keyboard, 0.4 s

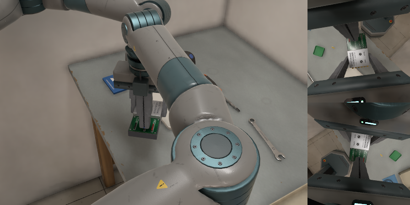R -20 562 558, 0 100 0, 98 0 -17, 2. L -11 590 634, -5 96 -27, -98 0 18, 75. Camera 713, 0 66 75, 100 0 0

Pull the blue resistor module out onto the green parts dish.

R> r2 x1 L> x10
